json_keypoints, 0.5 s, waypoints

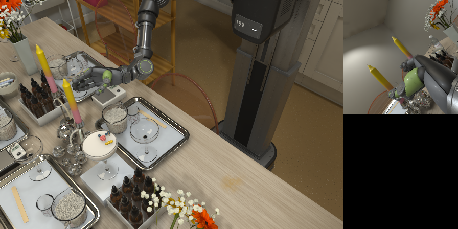R 625 -240 964, 93 38 2, 37 -92 13, 69, tips 16 7 113, 25 91 112, 6 94 115, -11 93 111, -29 91 94. Camera 938 450 1587, -49 -48 -73, -70 71 0
{"arm": {"points": [513.5, -284.9, 962.2, 608.1, -198.8, 958.4, 641.1, -280.2, 970.0], "thumb": [16.3, 7.3, 113.4], "index": [24.9, 90.7, 112.4], "middle": [6.3, 93.5, 114.7], "ring": [-11.0, 93.4, 111.3], "little": [-28.7, 90.9, 94.3]}}

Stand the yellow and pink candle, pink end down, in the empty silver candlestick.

{"arm": {"points": [473.1, -300.6, 986.6, 567.3, -214.0, 983.1, 600.8, -295.8, 995.1], "thumb": [16.4, 6.9, 113.4], "index": [25.0, 92.6, 111.9], "middle": [6.3, 93.8, 114.7], "ring": [-11.0, 93.6, 111.4], "little": [-28.8, 91.8, 94.3]}}
